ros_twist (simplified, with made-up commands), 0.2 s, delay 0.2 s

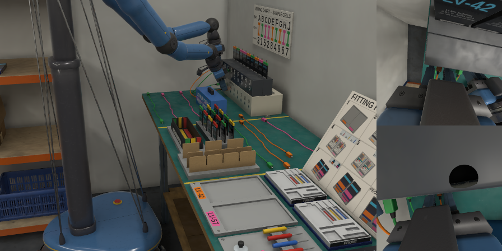R 666 96 50, 45 19 -87, -13 -95 -28, 24. L 684 203 131, 17 -3 -98, -14 -99 0, 24. Base. Camera -253 -1786 622, 34 87 -35, 93 -36 -1

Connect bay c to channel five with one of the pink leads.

right_twist: {linear: {x: -0.101, y: -0.054, z: 0.130}, angular: {x: 0.00, y: 0.00, z: -0.52}}
right_gripper: {position: 0.024}
left_twist: {linear: {x: -0.066, y: 0.011, z: 0.071}, angular: {x: 0.00, y: 0.00, z: 0.53}}
left_gripper: {position: 0.024}
cmd_vel: {linear: {x: 0.000, y: 0.000}, angular: {z: 0.00}}
